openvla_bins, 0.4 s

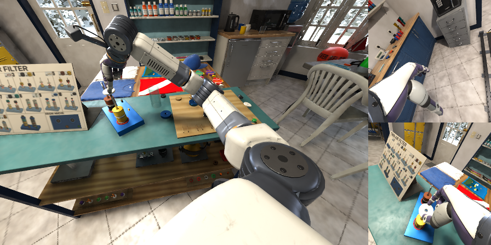R -299 -139 483, -31 80 51, -58 -58 57, 16, tips 15 24 124, 15 67 126, 7 44 65, -10 43 57, -22 41 52. L -569 552 -223, 0 72 69, 64 -53 55, 96, tips 15 12 123, 21 -106 124, 4 -106 125, -13 -107 122, -28 -104 102. Base. Head -43 44. Camera 446, 0 -72 -69

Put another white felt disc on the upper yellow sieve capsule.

129 145 146 123 128 129 4 128 128 128 128 128 128 128 128 128 128 128 128 128 128 128 128 128 128 128 128 128 255 128 128 128 128 128 128 128 128 128 128 128 128 128 128 128 128 128 128 128 128
